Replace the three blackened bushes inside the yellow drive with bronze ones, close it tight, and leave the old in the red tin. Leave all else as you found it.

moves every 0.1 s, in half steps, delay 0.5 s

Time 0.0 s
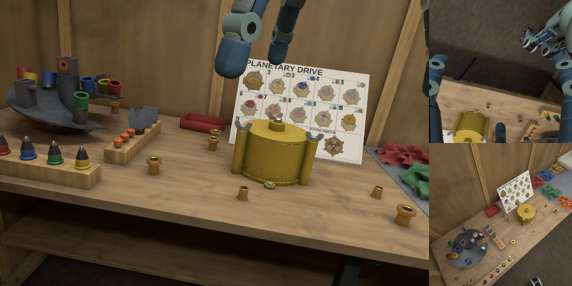C521 R521506309501600499407501537142t500418647i571541647m429541647e439415305

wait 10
B504498503
B513494509
B525489518
B537484527
B547479534
B553477538
B557476541
B557476541
B553477539
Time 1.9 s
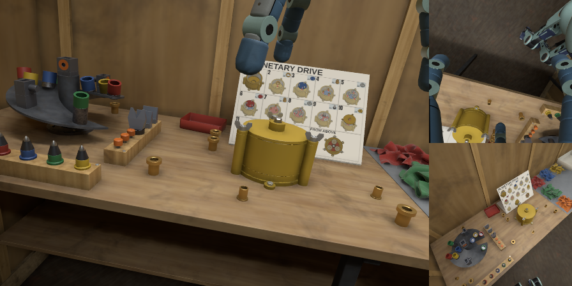C521 R525506318501600500406501534142t500418647i571541647m429541647e443415309

B547480534
B538483528
B527488519
B514494510
hold
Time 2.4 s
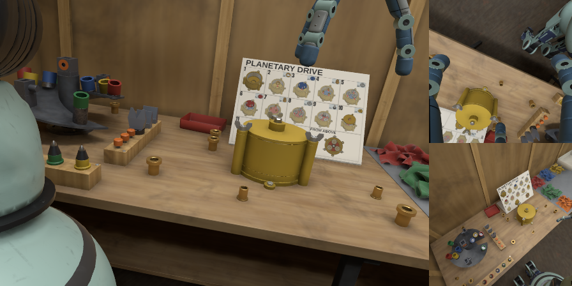C521 R544507357501600499402501519142t500418647i571541647m429541647e463415334

hold
hold
hold
hold
hold
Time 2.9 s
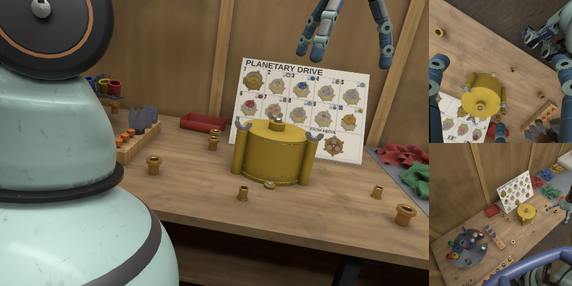C521 R551507378501600499401501512142t500418647i571541647m429541647e473415352

hold
R496504507500504500500t500501500i499500500m501500500
R492510516500508500500t500505502i493496503m507496503
R489514521500510500500t500504500i496498500m504498500
R487516525500512500500t500507502i491495503m509495503
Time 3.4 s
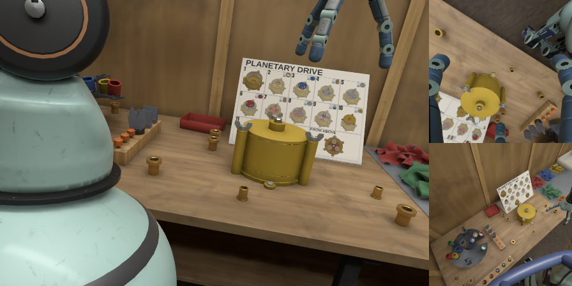C521 R550507377501600499401501512142t500418647i571541647m429541647e473415352

R486516527500514500500t500501499i500500498m500500498
R486516527500514500500t500502499i499499498m501499498
R486518527500514500500
R486518527502514501500t500503499i498499499m502499499
R486516527502514501500t500504500i496498500m504498500
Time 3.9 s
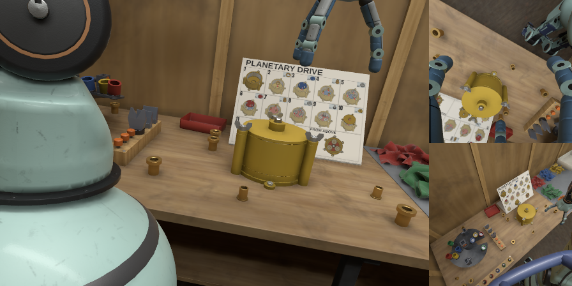C521 R549509380501600499402501518137t500422648i566538648m434538648e473415352

R487516525500514500500t500504500i495497500m505497500
R486516527500514500500t500504500i496497500m504497500
R486516527500514500500t500508500i496497500m504497500
R487516525500514500500t500503500i496498500m504498500
R487518525500514500500t500507500i495498500m505498500
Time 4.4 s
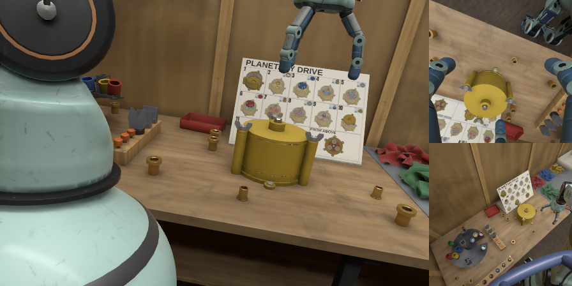C521 R545513388501600500405501531130t500427647i563536647m437536647e473416354

R486518527502512501500t500501500i495498500m505498500
R486516527502512501500t500507500i495497500m505497500
R487516525500514500500t500501500i496497500m504497500
R487516525500514500500t500508500i495497500m505497500
R486516527500514500500t500501500i495497500m505497500
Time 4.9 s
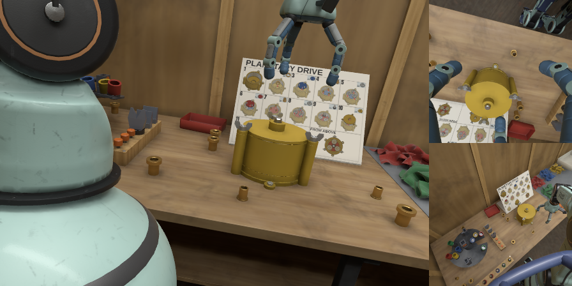C521 R541518395501600499410501543114t500434647i556532646m444532647e474416356

R486516527500514500500t500509500i486492500m514492500
R486516527502514501500t500502500i496498500m504498500
R486516527502514501500t500508500i497498500m503498500
R487518525500514500500t500503499i493496499m507496499
R487518525500512500500t500511499i483490497m517490497
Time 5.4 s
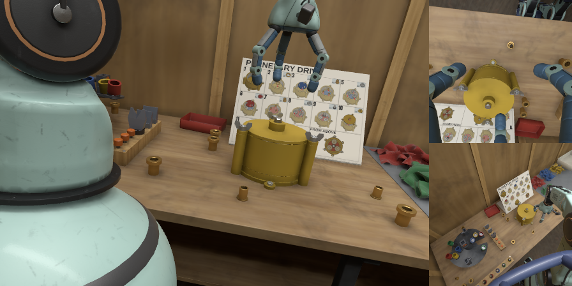C521 R538522402501600499416501554099t500442647i549528646m451528646e476417359

R486516527500512500500t500504500i499499500m501499500
R486516527500514500500t500505500i497498500m503498500
R487516525500514500500t500503500i505503501m495503501
R486518527502514501500t500505500i500500501m500500501
R486518527502514501500t500501500
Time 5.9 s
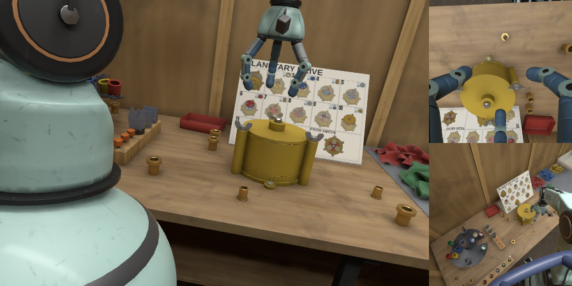C521 R534527409500600499424501565078t500449646i539523646m461523646e477419362

R486516527500514500500t500504500i492496499m508496499
R487516525500514500500t500504500i497498500m503498500
R487518525500514500500t500507499i493496498m507496498
R486518527500514500500t500515497i484491495m516491495
R486516527500512500500t500504501i498499501m502499501
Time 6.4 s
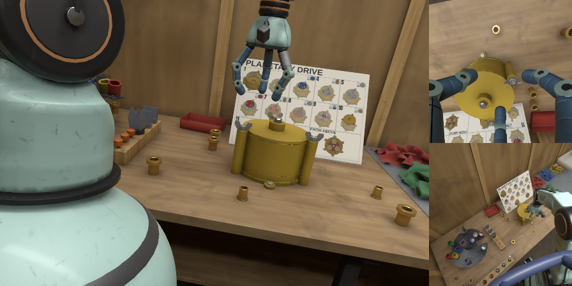C521 R530532416500600500433500574067t500457646i536520646m464520646e479420366

R487514520502512501500t500499501i501501501m499501501
R489512517502510501500t500497502i506504503m494504503
R495506509
hold
hold
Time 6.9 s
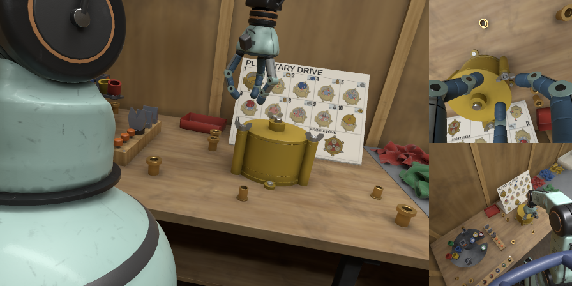C521 R526536423500600499443501582041t500469645i523514644m477513644e480423371

hold
hold
R500504509500506500500
R499510520500512500500
R497518537500522500500
R495524549500532500500
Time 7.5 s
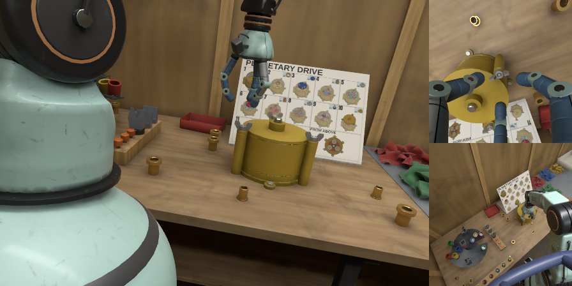C521 R525538426500600500448500585050t500467647i528517647m472517647e481424373

R494532554498538499500
R497536548500534500500
R498540530500520500500
R499544515
R499538506
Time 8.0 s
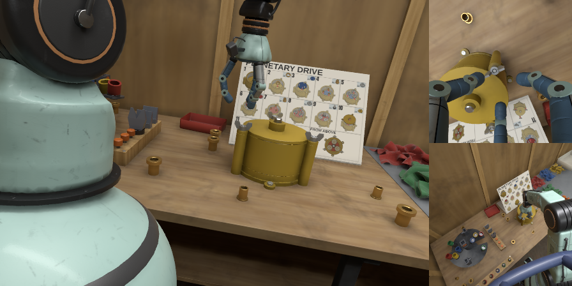C521 R524541432500600500458500591050t500467647i528517647m472517647e482426376

R500526500503500499500
R501514498
hold
hold
hold
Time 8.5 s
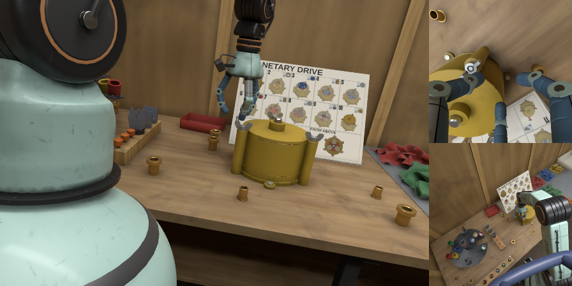C521 R524551441500600499478501597050t500467647i528517647m472517647e486433386

R489500494
R481500490
R481498488
R488500485
R491500482
R494500481t500497500
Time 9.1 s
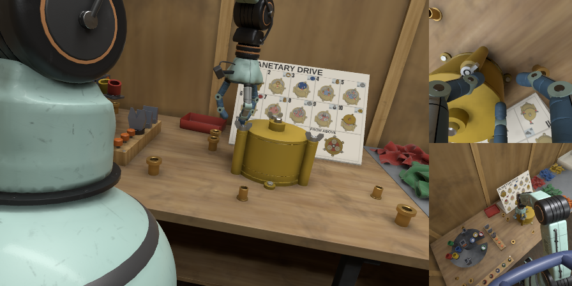C521 R524554441500600500478500597050t500467647i528517647m472517647e487434388

R499500477
R507500474t500496501
R523500474t500495501
R538500479
R544500498
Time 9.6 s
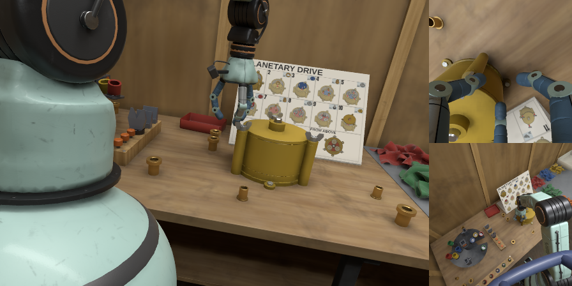C521 R520554437500600500477500597048t500469646i528517647m472517647e485432385

R542500520
R523500537
R501500546
R479500541t500502500
R462500525500500500500t500505500
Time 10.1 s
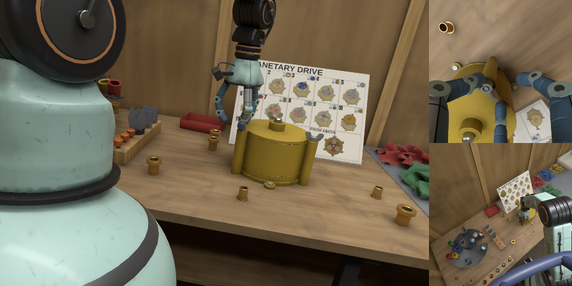C521 R524554431500600500478500597050t500467646i528517647m472517647e486431383

R453500503t500506499
R450500478t500505499
R471500460
R496500452
R520500458
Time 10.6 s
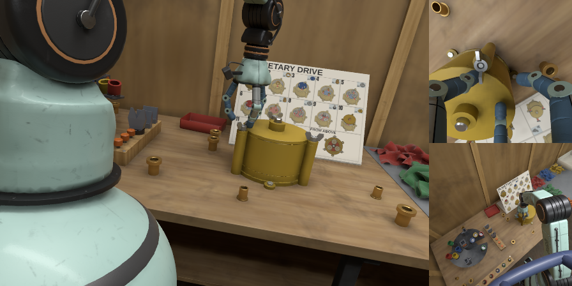C521 R528554440500600500478500597054t500461647i528517647m472517647e488435387

R537500472t500496501
R545502496
R542500520t500495501
R525500538
R505500546
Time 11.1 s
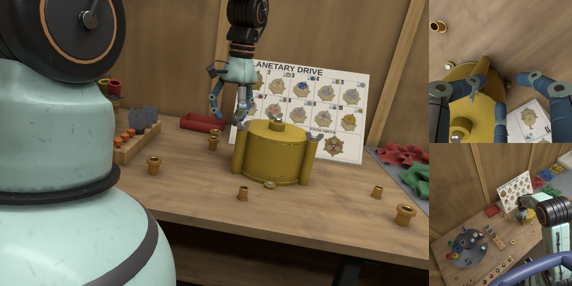C521 R520553435500600500477500597047t500471646i528517647m472517647e484431384

R481500540
R463500528t500503500
R454500505t500505499
R452500479t500504499
R470500462t500503499
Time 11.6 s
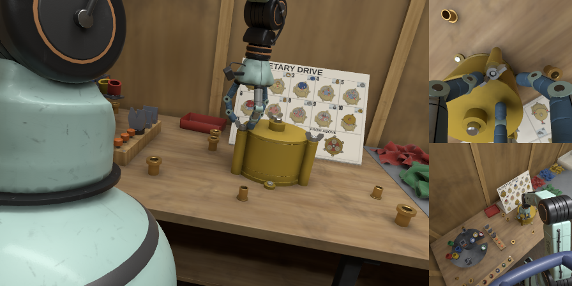C521 R529553435500600500478500598052t500464647i528517647m472517647e489434385

R492500451
R518500457t500498501
R537500472t500497501
R543502495t500496502
R543500518t500496501
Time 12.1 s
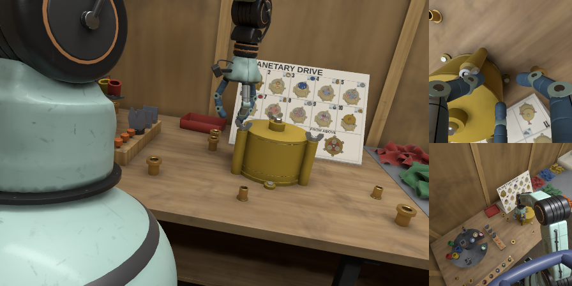C521 R521553440500600500477500597049t500468646i528517647m472517647e485433386

R528500537t500497501
R508500545
R482500543
R463500528t500503499
R454500505t500505499
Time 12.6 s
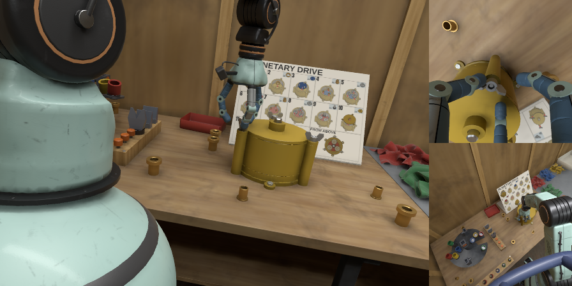C521 R526553431500600500478500597049t500469646i528517647m472517647e487431383

R454500480t500504499
R469500464
R490500454
R516500456
R535500468t500496501
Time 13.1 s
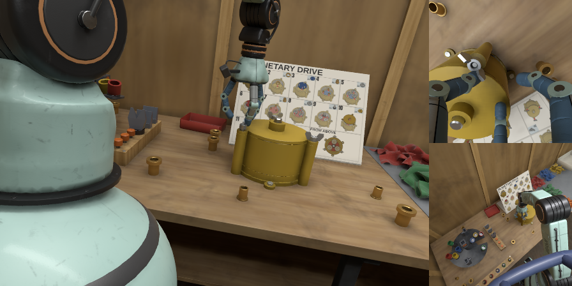C521 R526553441500600500477500597052t500464648i528517647m472517647e488435388

R544500494
R544500516t500495501
R527500535
R506502544
R482500543
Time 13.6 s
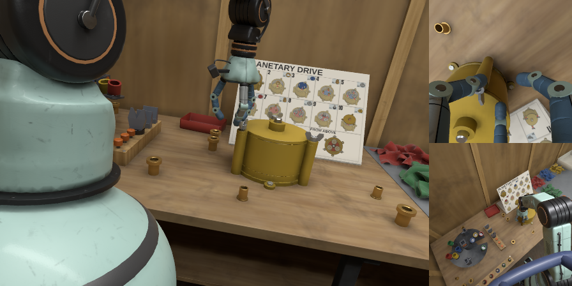C521 R521553433500600500478500597047t500471646i528517647m472517647e485430383

R466500530t500503499
R455500508t500505499
R450500483t500505499
R465500464
R488500453
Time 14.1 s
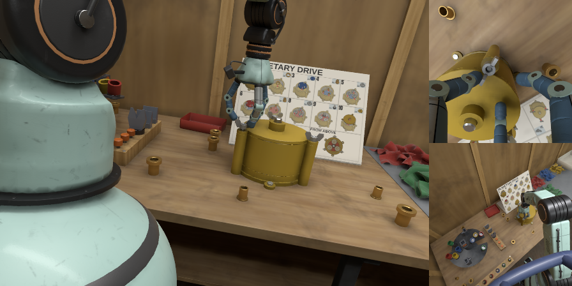C521 R529553437500600500478500598053t500463647i528517647m472517647e489434386

R512500461t500499500
R525500475
R529500488
R527500496
R516502495
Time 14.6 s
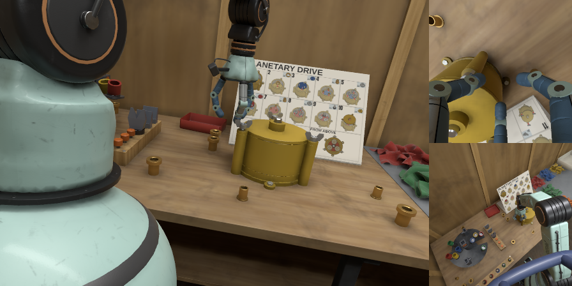C521 R520553437500600500477500597049t500469646i528517647m472517647e484432385

R507504488
R502506483
R501506485
R500502491
hold
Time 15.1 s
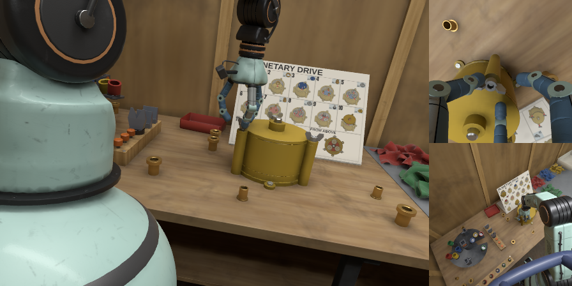C521 R525553431500600500478500597049t500468646i528517647m472517647e486431383

hold
R500502500
hold
hold
Rt500504501i496497500m504497500
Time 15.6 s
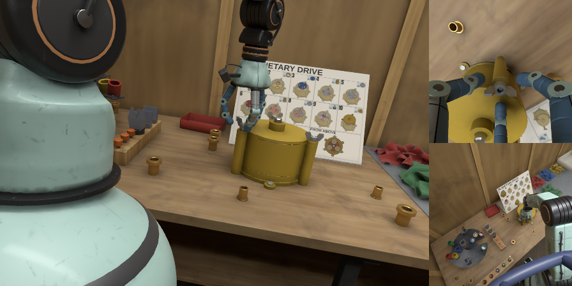C521 R526554428500600500478500597049t500468646i528517647m472517647e487430382

R500502500
Rt500504500i496497500m505497500
Rt500506500i495497500m505497500
Rt500506500i495497500m505497500
Rt500505500i495497500m505497500
Rt500506500i495497500m505497500
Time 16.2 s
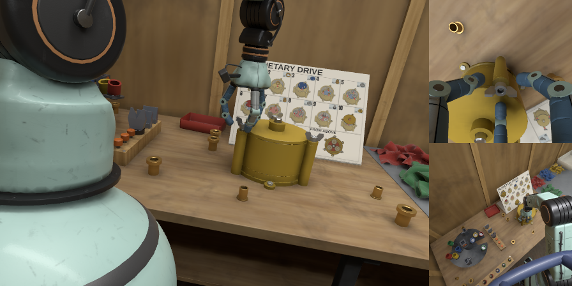C521 R526554428500600500478500597048t500468646i528516647m472516647e487430382

Rt500506500i495497500m505497500
Rt500506500i495497500m505497500
Rt500506500i495497500m505497500
Rt500506500i495497500m505497500
Rt500506500i495497500m501499500
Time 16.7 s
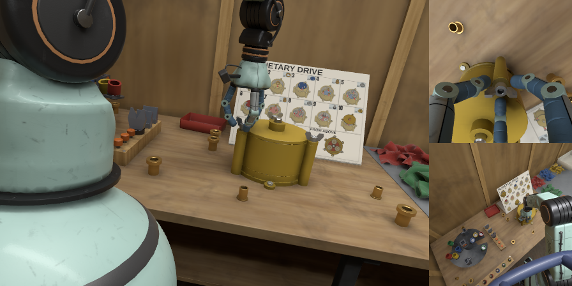C521 R526554428500600500478500597031t500477647i521512647m480512647e487430382

Rt500500499i494497499
Rt500504498i495498497m506497497
Rt500506497i493496496m510495496
Rt500506498i495498497m508496497
R500500500500498500500m507496497
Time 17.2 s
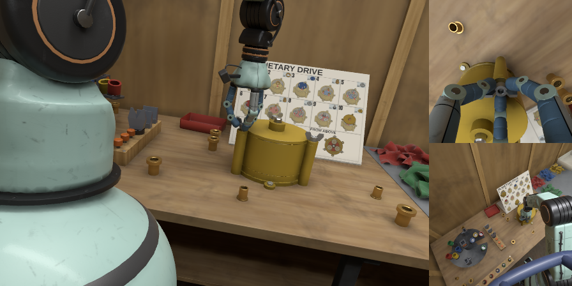C521 R526554428500600500478500597016t500485647i514508647m485508647e487430382

R500500500500486500500i494498497
R500500500500472500500
R500500500500452500500
R500498500500436500500
R499490502500434500500i493497497m508495496
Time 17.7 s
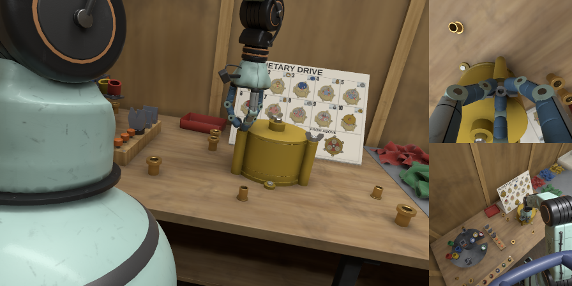C521 R526554428500600500477500597014t500486647i513507647m486508647e487430382

R497480501500440500500t500505497i492497496
R487468500500464500500t500506497m509495495
R470464500500488500500
R445488501
R428524500
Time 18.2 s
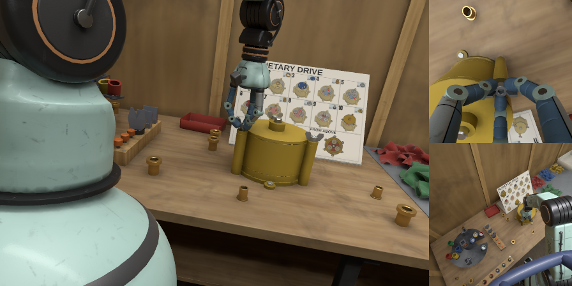C521 R526554428500600500441500581014t500487647i513507647m486508647e487430382

R436572501
R457604500
R473614499
R480604499
R486584497
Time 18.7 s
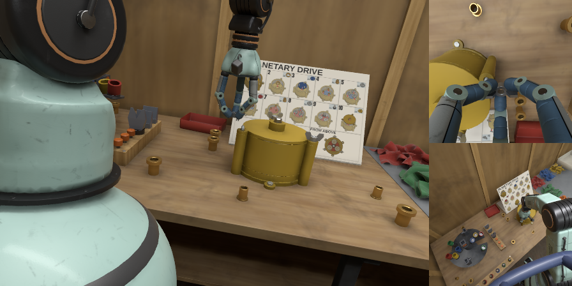C521 R518549428501600500425501566013t500487647i513507647m486508647e482427378

R492564498
R498544499
R500534500t500504498i494498497m507496497
R500518500t500501499i498499499m502499499
Rt500499500i501501500m499501500
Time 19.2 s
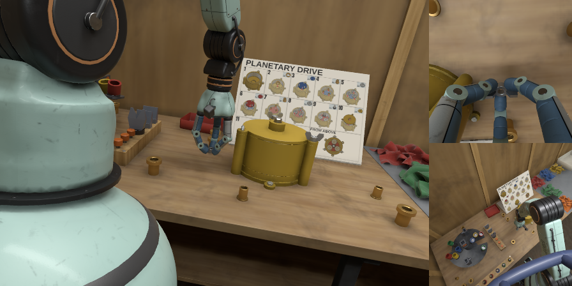C521 R508576428500600499425500566013t500487647i513507647m486508647e485436391

Rt500497500i503502500m497502500
Rt500495500i504503500m495503500
Rt500485500i512508500m488507500
Rt500488500i509506500m487507500
Ri506504500m488507499
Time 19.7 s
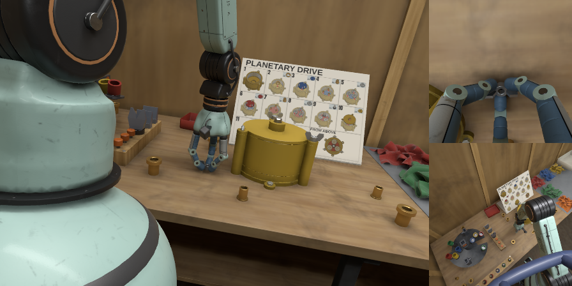C521 R507585428500600500425500566014t500486647i514507647m486508647e488444398

hold
Rm500500499
Rm504498501
Rm505497501
hold
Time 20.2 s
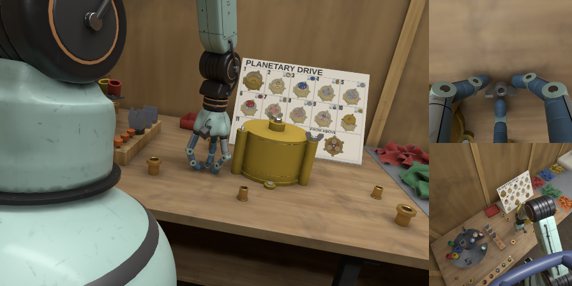C521 R507585428500600500425500566040t500472647i524514647m475514647e488444398

hold
hold
R500488500
R500472500
R501448503500502500500
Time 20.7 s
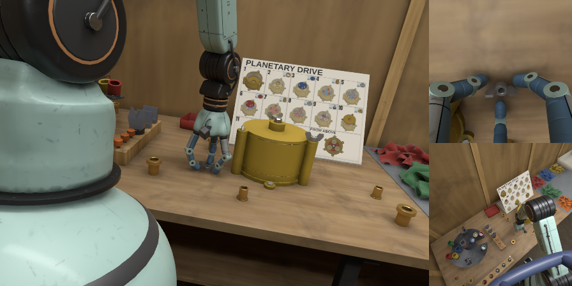C521 R507585428500600500425500566041t500472647i524514647m474515647e488444398

R504430505500508500500t500499500i501501500m499501500
R510406507500518500500
R514394512500528500500t500499500i502501500
R522390518500532500500t500499500m499500500
R531392523499534502500t500499500m498501500
R548422537499536502500t500499500
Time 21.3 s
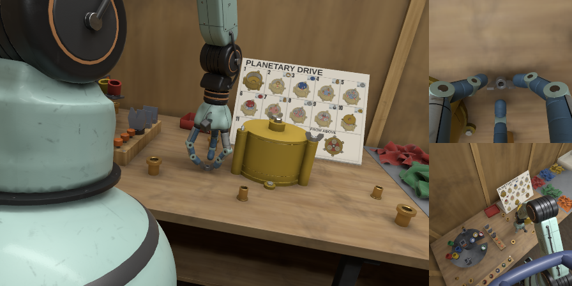C521 R508579428500600500425500566040t500472647i524514647m476514647e486440395

R569454554497536501500t500498500i501501500
R586482568497534501500
R597496573500534500500i502501500m499501500
R601502575501536498500
R597502573501534498500t500499500
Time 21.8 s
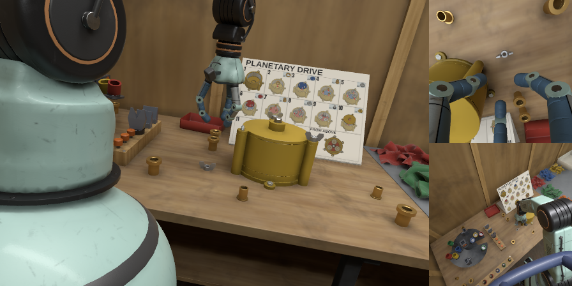C521 R512551432500600501444500583044t500470647i526515647m474515647e480427380

R585504565501530498500m499500500
R571504553503526499500
R552502539503518499500
R530502525501510498500
R512502511
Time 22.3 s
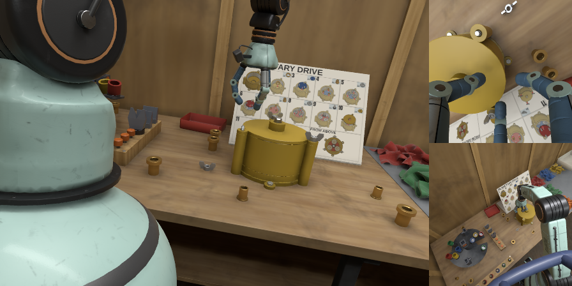C521 R535544449500600499474501597048t500468647i528516647m472516647e491438390

hold
hold
R501500512500504500500
R504500527500512500500
R505504546500520500500
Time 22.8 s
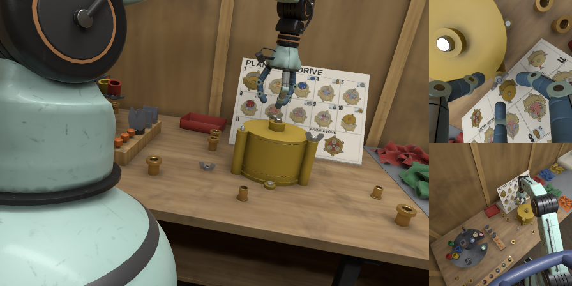C521 R552545462500600499494501600049t500467647i528516647m472516647e502453398

R505510559500524500500
R504526548500520500500
R503540529502512501500
R501538512
R501530503
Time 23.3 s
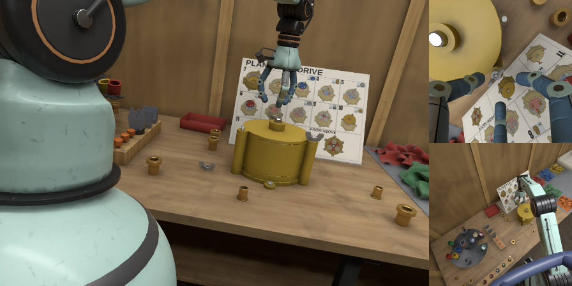C521 R553545465500600500499500600049t500467647i528516647m472516647e503456400

R500518500
hold
hold
hold
R489498494
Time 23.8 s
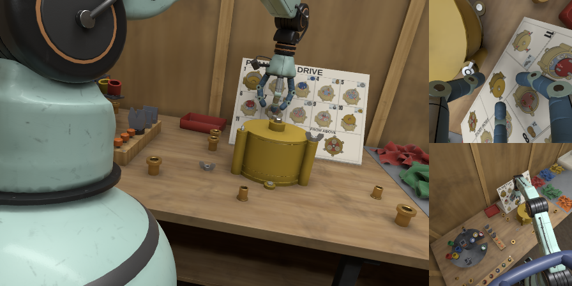C521 R554552475500600500513500599049t500467647i528516647m472516647e505469407

R481498490
R482498486
R488500485
R493502483
R496500482t500497501
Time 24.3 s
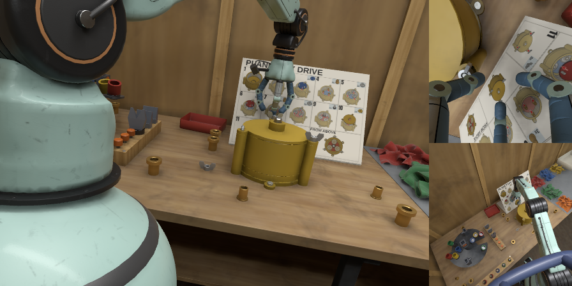C521 R554554475500600500513500599049t500467647i528516647m472516647e505469407

R500500478t500496501
R507500474t500495501
R521500473
R536500478
R545500496t500497500
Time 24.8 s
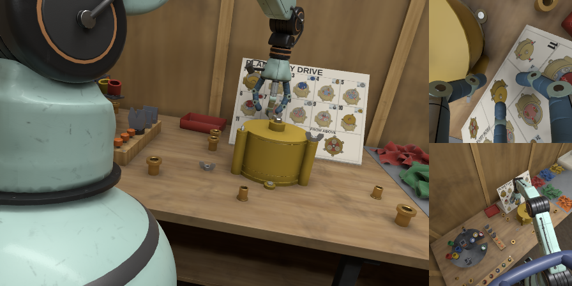C521 R550554472500600500513500599048t500470646i528516647m472516647e503463405

R542500520t500498500
R525500538
R504500545t500502500
R480500539t500504499
R463500528t500506499
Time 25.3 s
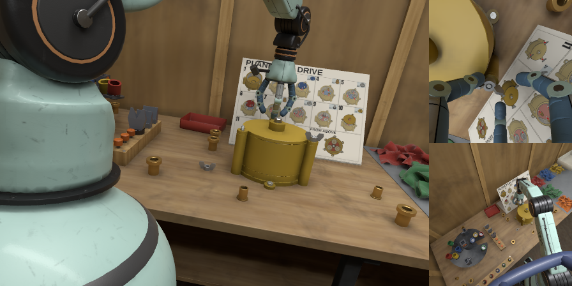C521 R554554466500600500513500599050t500466647i528516647m472516647e505460402

R453500507t500506499
R456500484t500504499
R471500465
R491500452
R516500456t500497501
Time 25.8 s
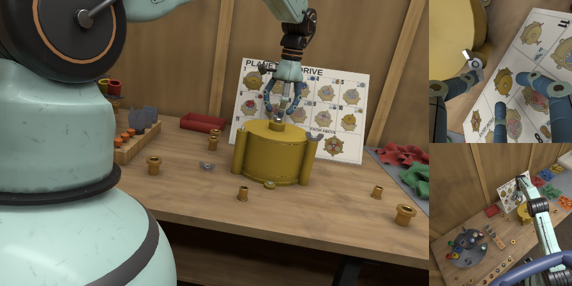C521 R558553474500600500513500599053t500462647i528516647m472516647e508471406

R534500470t500496502
R544500494t500495502
R544500514t500496501
R531500532t500498500
R511500544
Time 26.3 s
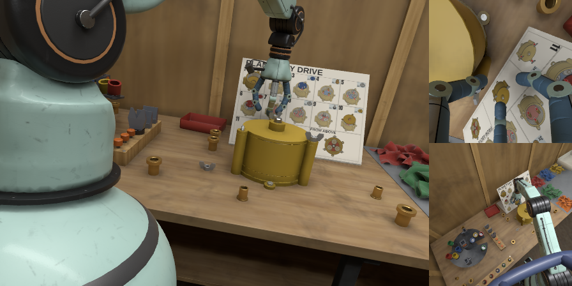C521 R550553470500600500513500599046t500472645i528516647m472516647e503461404

R485500542t500502500
R467502532t500504499
R456500511t500505499
R454500489t500505499
R465498468
